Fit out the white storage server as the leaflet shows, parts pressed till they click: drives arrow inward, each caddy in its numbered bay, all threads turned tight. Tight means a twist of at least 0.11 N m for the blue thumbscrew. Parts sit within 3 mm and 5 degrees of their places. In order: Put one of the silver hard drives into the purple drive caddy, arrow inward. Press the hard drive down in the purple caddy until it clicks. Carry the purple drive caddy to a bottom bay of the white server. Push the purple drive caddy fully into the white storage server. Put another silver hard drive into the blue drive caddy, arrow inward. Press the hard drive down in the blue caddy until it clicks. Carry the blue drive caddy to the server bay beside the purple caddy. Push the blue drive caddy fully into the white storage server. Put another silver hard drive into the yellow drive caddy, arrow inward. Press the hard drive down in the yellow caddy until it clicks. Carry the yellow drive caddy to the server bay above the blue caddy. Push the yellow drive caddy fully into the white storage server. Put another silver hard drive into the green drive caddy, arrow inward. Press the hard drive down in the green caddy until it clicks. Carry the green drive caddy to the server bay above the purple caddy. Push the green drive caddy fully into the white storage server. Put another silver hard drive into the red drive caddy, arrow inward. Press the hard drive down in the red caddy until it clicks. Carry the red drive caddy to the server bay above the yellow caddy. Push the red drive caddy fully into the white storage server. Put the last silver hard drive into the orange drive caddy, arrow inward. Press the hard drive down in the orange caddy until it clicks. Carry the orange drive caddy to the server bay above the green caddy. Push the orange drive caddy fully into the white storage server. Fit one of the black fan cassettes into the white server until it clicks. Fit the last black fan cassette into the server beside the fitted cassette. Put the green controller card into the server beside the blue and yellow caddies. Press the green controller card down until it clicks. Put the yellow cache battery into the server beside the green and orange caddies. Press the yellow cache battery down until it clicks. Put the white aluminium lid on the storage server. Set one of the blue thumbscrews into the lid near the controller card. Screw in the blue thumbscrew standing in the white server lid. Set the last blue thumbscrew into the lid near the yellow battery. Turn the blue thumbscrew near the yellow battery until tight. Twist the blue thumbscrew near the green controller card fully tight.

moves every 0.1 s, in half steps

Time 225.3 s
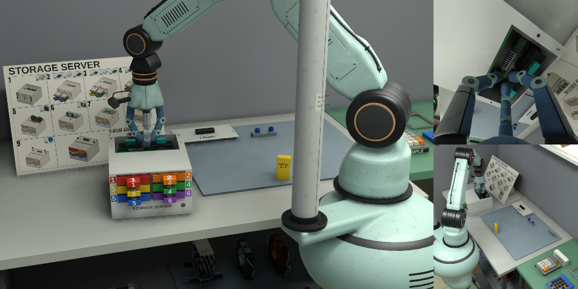C526 R458660582500600500482500598013t500485647i512507646m488507647e527550555

R530488505500518500500
R560488510500536500500t500493500m493504500
R588492514500552500500
R605496516500562500500
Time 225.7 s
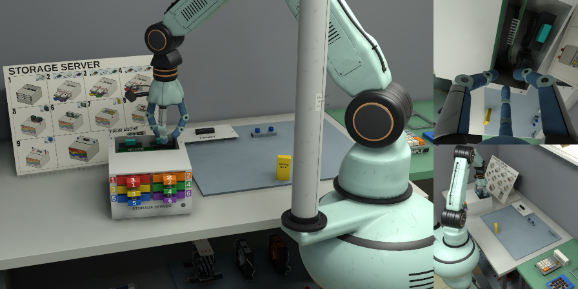C526 R474658585500600500513500599031t500476647i520512646m480512647e535543555

R611500516500566500500
R609508517500566498500
R611516516500568498500
R609522517500566498500
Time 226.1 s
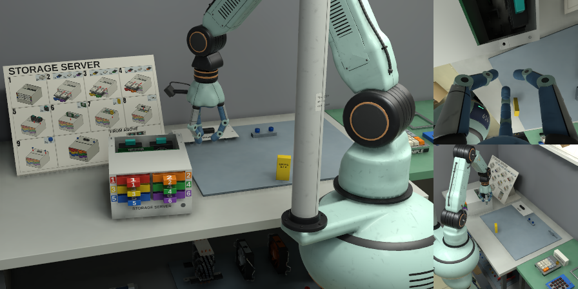C526 R495659588499600500555501584032t500476647i520512646m479512647e549535555

R607526517500566498500
R607526517501566498500
R609526517501566498500
R609526517500566498500
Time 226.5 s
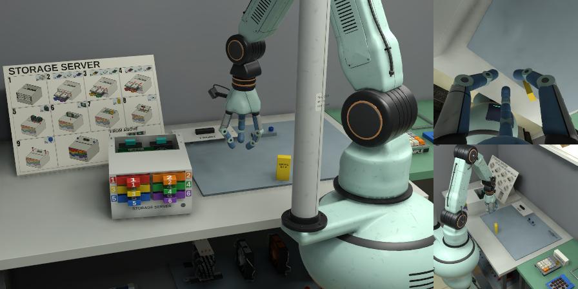C526 R522666592499600500591501541032t500476647i520512646m479512647e558532556

R609526517500564498500
R605526518500562498500
R592524515501556498500
R568518510501542498500
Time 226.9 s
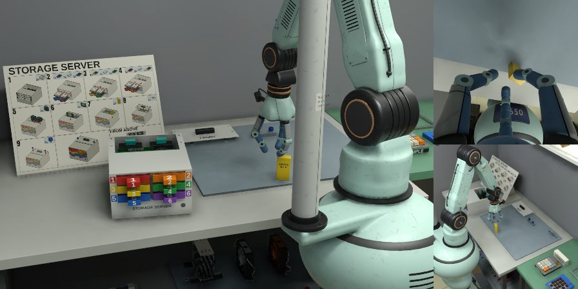C526 R541671595499600500600501502032t500476647i520512646m479512647e565531560

R541512507500526498500
R517506504
hold
R500500500502500500500
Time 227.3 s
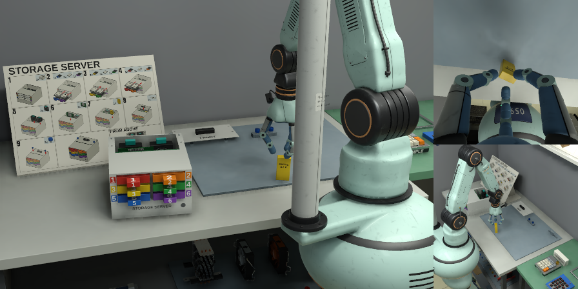C526 R547672596500600500599500490032t500476647i520512646m479512647e567531561

R500500500
hold
hold
R500502500500498500500
R500504500500496500500
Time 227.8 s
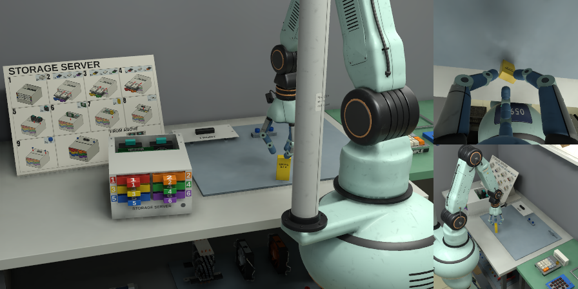C526 R547672596500600500599500490032t500476647i520512646m479512647e567531561

R500510500
R500516500
R500518500
R500514500
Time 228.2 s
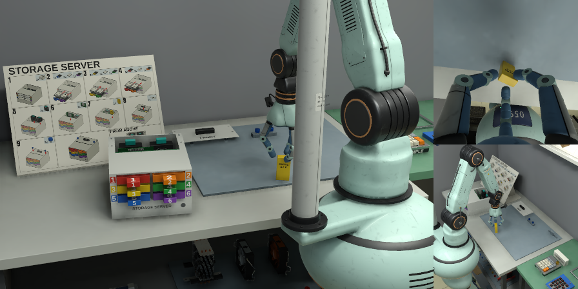C526 R547675596500600500600500491032t500476647i520512646m479512647e565533564

R500508500
hold
hold
Rt500505500i497498500m504497500
hold
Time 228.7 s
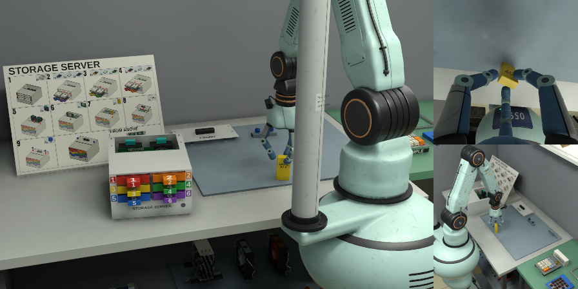C526 R547676596500600500600500491030t500477647i520512646m480512647e565533565

Rt500505500i497498500m504497500
Rt500505500i496498500m505497500
Rt500505500i496498500m505497500
Rt500503500i496498500m505497500
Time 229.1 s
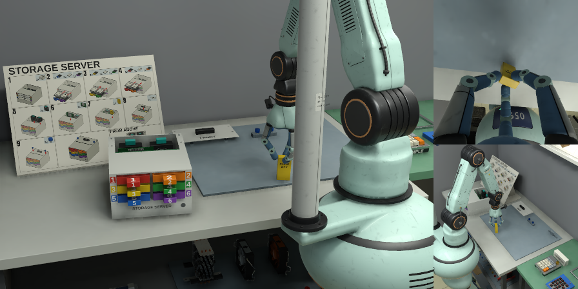C526 R547676596500600500600500491020t500483647i516510647m484509647e565533565

Rt500502499i498499499m503498498
Rt500505497i494496497m507496496
Rt500509495i490494494m511494493
Rt500509495i489494494m512493493
hold
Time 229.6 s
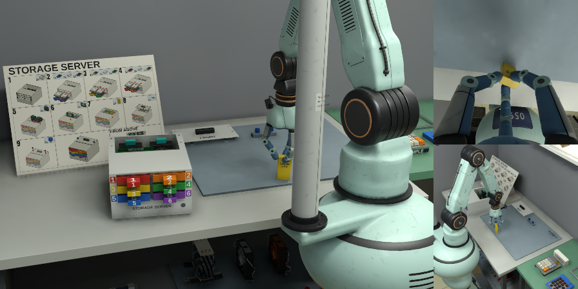C526 R547676596500600500600500491017t500484646i515509646m486508647e565533565

Rt500508497i490494495m511494494
hold
hold
R496490499t500507497i492496496m509495495
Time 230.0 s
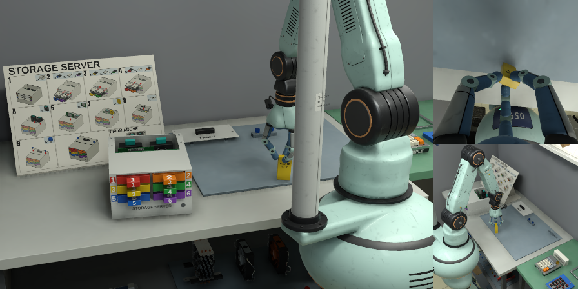C526 R547676596500600500600500491017t500484646i515509646m486508646e565533565

R487480499500498500500t500505497i493497497m508496496
R466470494500496500500
R440464490500494500500t500505498
R419458487500492500500t500506497i492495496m509495495
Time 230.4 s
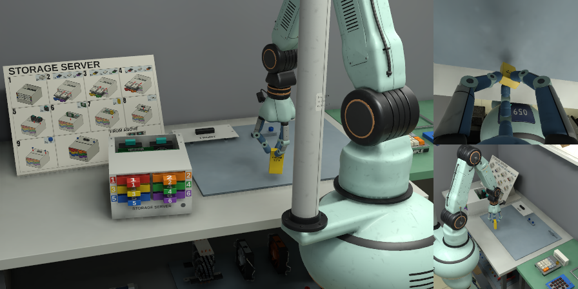C526 R539670594500600500600500494018t500484646i515509646m485508646e564531559

R408454485498490500500t500507497i491495496m510495495
R401450483498490500500t500508497i490494495m511494494
R401450483500490500500
R402450485500490502500
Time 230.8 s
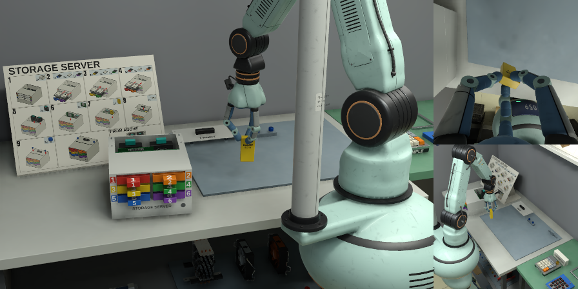C526 R519660591501600501600499501017t500484646i515509646m486508646e561530553

R400448485499490502500
R402450485498490500500
R402450485500490500500
R399456483500490502500
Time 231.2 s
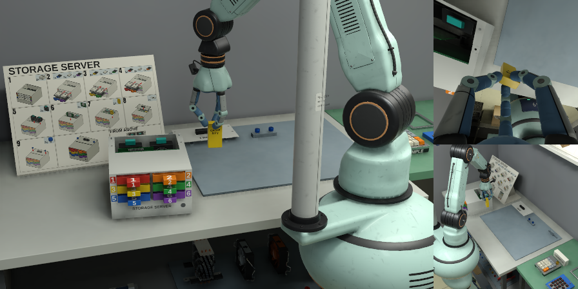C526 R497649588501600501600499509017t500484646i515509646m486508646e555531551

R397464484499490502500
R400482485499490502500
R406498486500490500500
R432506490500494500500
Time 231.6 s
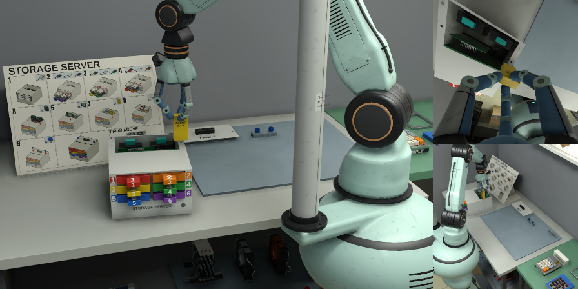C526 R475644585501600501599499517017t500484646i515509646m486508646e543537552

R457508492500496502500
R481504496
hold
hold
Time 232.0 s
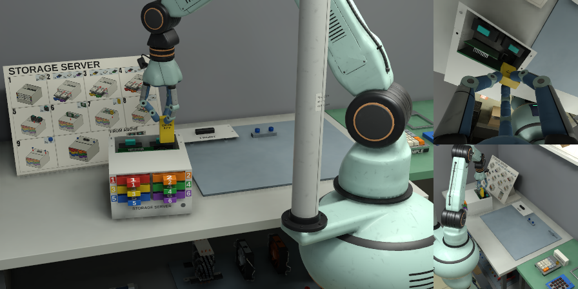C526 R469645584500600501598500518017t500484646i515509646m486508646e539539552

hold
hold
R500512500500506500500
R498528500502510501500
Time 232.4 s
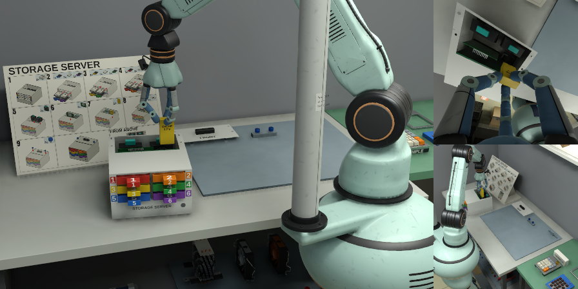C526 R469647584500600501599500515017t500484646i515509646m486508646e539540552

R498548500i489495495m511494495
R500558500502502500500
R500556502
R500542500
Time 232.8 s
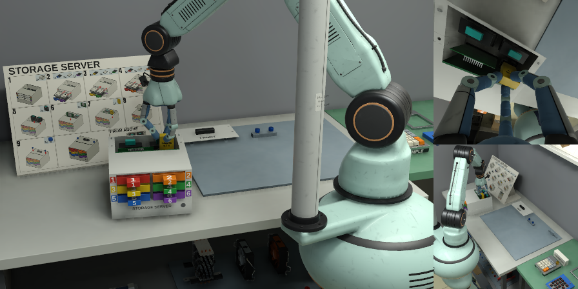C526 R469659584500600502599500514017t500485646i515509646m485508647e534543554

R500522500t500506497i491496496m510495495
Rt500505498i493497497m508496496
hold
hold
R500500500
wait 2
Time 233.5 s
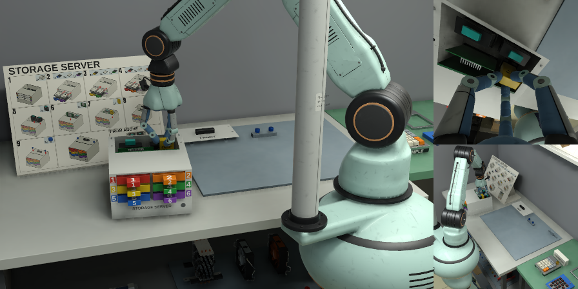C526 R469661584500600502599500514017t500484646i515509646m485508647e533544555

R502502500
R501506498
R500508498
R498510500
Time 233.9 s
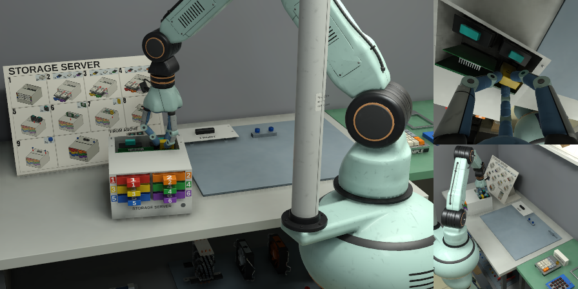C526 R469662583500600502599500514017t500484646i515509646m485508647e533545555

hold
Ri492496496m509496495
R502500500t500506497i491495495m510495495
Rt500507497i490494495m511495495
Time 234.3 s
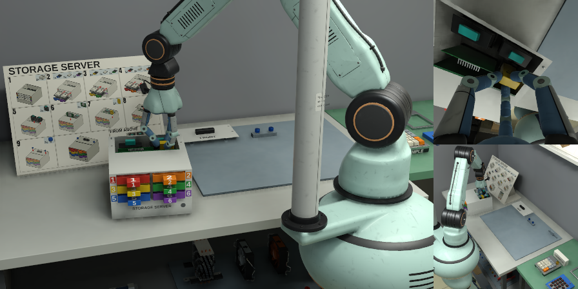C526 R469663583500600502599500514017t500484646i515509646m485508646e532545555

Rt500508496m512494494
hold
hold
R500504500t500507497
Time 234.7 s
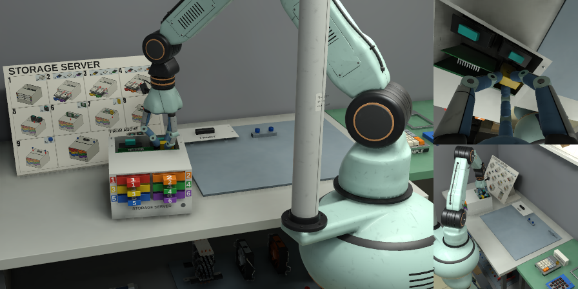C526 R469663584500600502599500514017t500485646i515509646m486508646e532545555

R500508500
R500508500
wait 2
Rt500505498i492496496m509496496
Rt500502499i497499499m503499499
Rt500499500i501501500m499501500
Rt500497500i502501500m498501500
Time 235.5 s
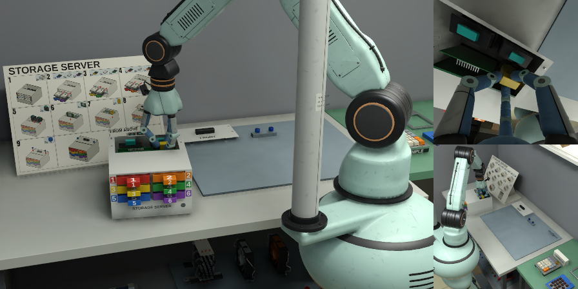C526 R469663583499600502599500514019t500484646i516510646m484509647e532545555

Ri502501500m498501500
R500502500
R500498500
R500492500
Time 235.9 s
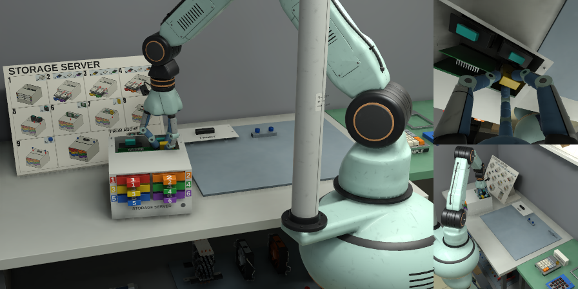C526 R469663584500600502599500514023t500482646i518510646m483509646e532545555

R500482500498500499500
R500478500496500499500t500499500i499500500
R500480500m499501500
R500488500498500500500t500498500i500500501
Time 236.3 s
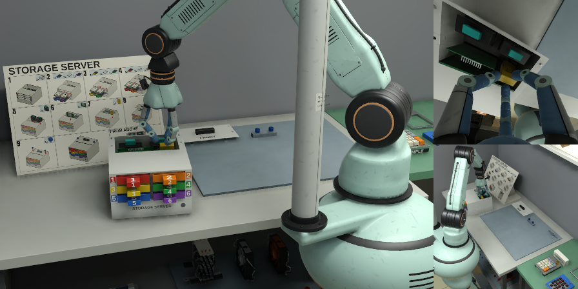C526 R469659583500600500599500514023t500481646i517510646m483510646e533544555

hold
hold
R507500502t500504500i495497500m504498500
R515498504
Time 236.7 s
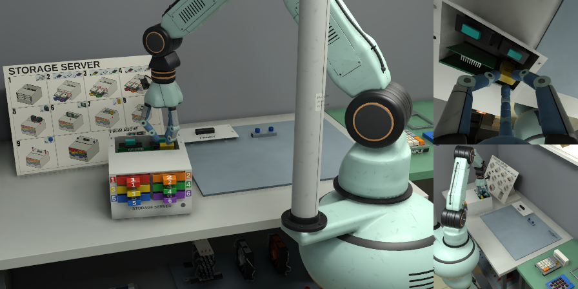C526 R470659584500600500599500514021t500481646i516509647m484510647e534544555

Rt500504500i495497499m504498500
R504500501t500504500i495497499m504497500
Rt500504500i495497500m504498500
Rt500504500m504497500
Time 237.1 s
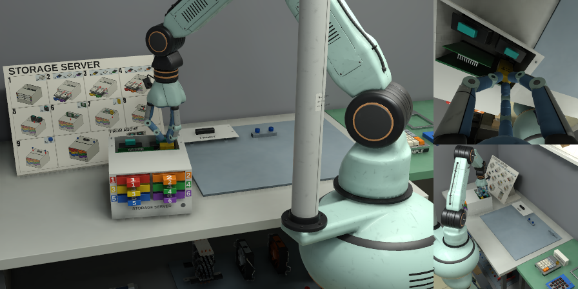C526 R471659584500600500599500514010t500486646i510506647m488507647e535543555

Rt500504500i496497500m504498500
R500502500t500504500i495497500m504497500
R500510500t500504500i495497500m505497500
R500518500t500504501m505497500
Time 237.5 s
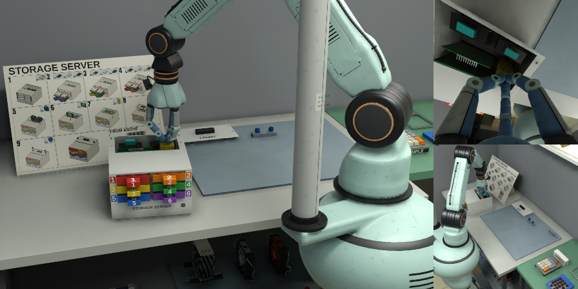C526 R471660584500600500599500514001t500491647i506504648m492504647e534543555

R500522500t500504500
R500526500t500502499i497498498
R500530500t500516490i477487483m521487484
R500532500t500529478i461478462m536479464
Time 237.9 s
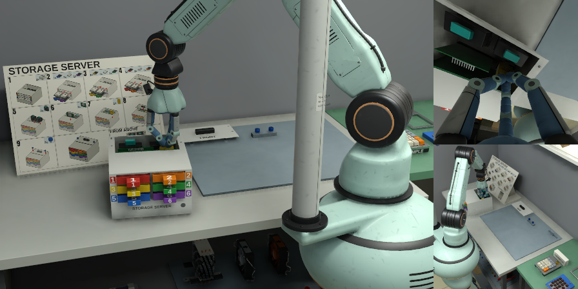C526 R471663585499600500599501514000t500493646i507503648m496503646e533545556

R500532498t500537467i453474441m542475446
R501538496t500536469i454475442m540475449
hold
Rt500534471i454476443m538474452
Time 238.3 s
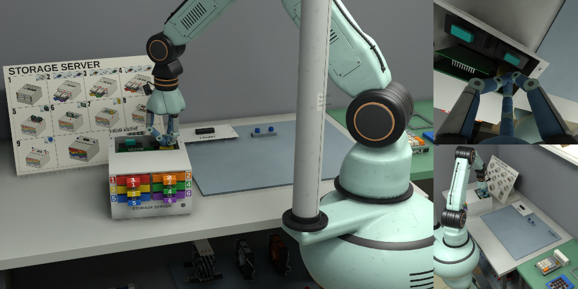C526 R470664585498600501599502514000t500496643i507501647m499505644e532545556

R505524495t500533472
R504514493
R505510495
Rt500530476i455478450m533474459
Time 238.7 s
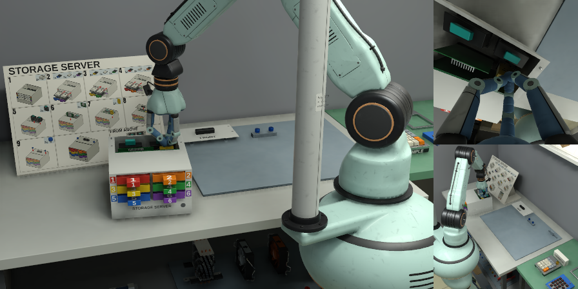C526 R471664585499600500599501514000t500497643i508500647m502507643e533545556

Rt500527479i458480456m530475465
Rt500524483i460482463m527477471
R501508496t500522485i463483466m525479474
R501494496t500513491i473488478m516484484
R502478500t500494500i495501494m495496498
R504468509500492498500t500480503i512511499m478506503
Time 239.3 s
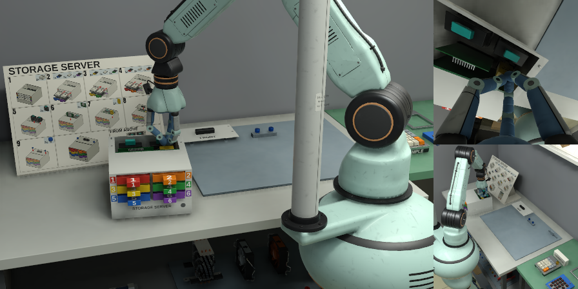C526 R471663584500600500599500514000t500495644i509500648m501506643e534544556

R509470529500482500500t500480502i514512499m478509503
R518484564500462500500t500485502i513511501m482507503
R527496594500442500500
R531508610500432500500
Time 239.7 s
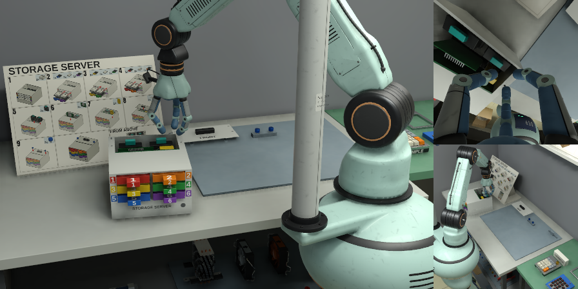C526 R475658597500600500592500540034t500475646i521512646m479513646e537544561

R532516616500428500500
R534530613500428500500
R531542612500430502500
R531548612502430501500
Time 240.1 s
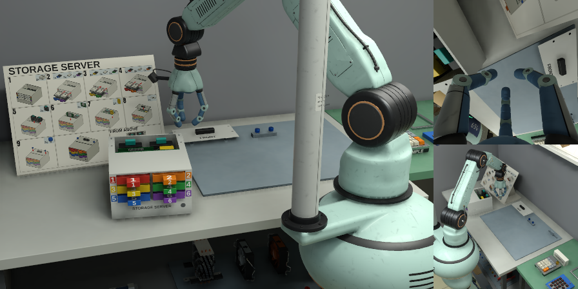C526 R482664622500600499559501581035t500474646i522513647m478513646e537552574

R531550612502428501500
R531548610502430501500
R531550612502430500500
R530546606502432500500
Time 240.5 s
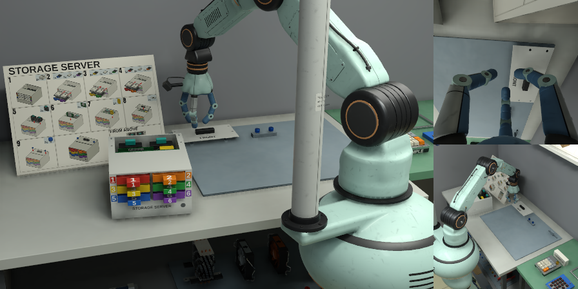C526 R489674647500600499509501600035t500474646i522513647m478513646e537567589

R528542596502438501500
R522532575502452501500
R513520546502470500500
R505510519502486500500
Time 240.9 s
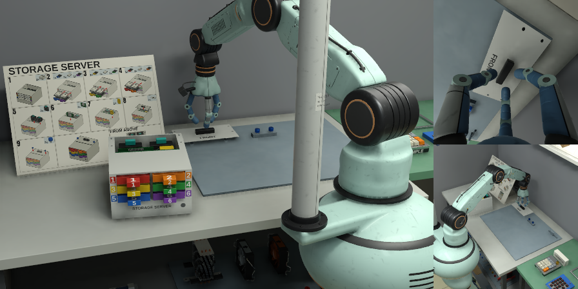C526 R494681663500600499473501596035t500474646i522513647m478513646e538580598

hold
R500500500
R500500500500500500500
hold
hold
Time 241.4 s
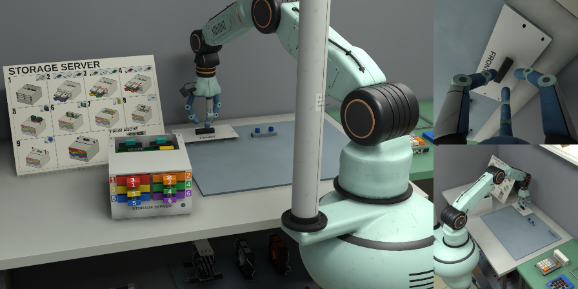C526 R494682664500600500471500596035t500474646i522513647m478513646e538581599

R498506499500498500500
R495514497
R496520499
R498520500
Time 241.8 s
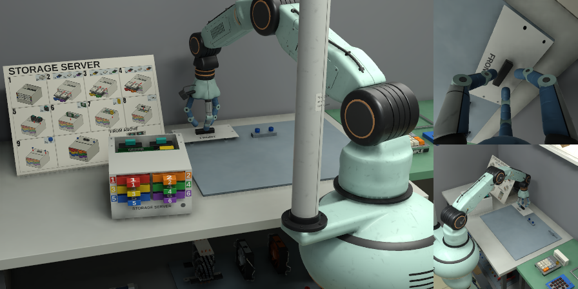C526 R494685663500600500470500595035t500474646i522513647m478513646e537582599

R500518500
R500514500
R500508500
hold
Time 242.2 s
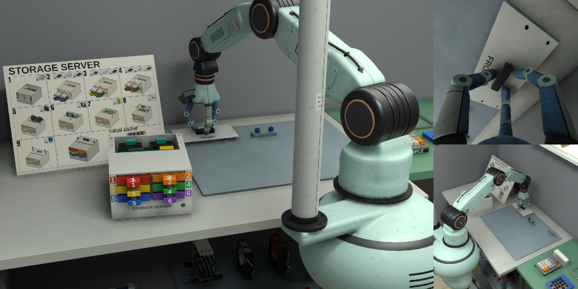C526 R494688664500600500470500595035t500474646i522513647m478513646e537584599

hold
Rt500504500i496498500m504498500
hold
Rt500504500i496498500m504498500
Rt500505500i496498500m504498500
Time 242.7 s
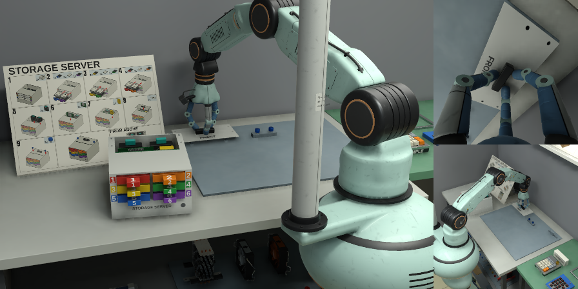C526 R494688663500600500470500595028t500478646i519511647m481511646e537584599

Ri496498500m504498500
Rt500505500i496498500m504498500
Rt500499500i500499500m504497500
Rm504497500
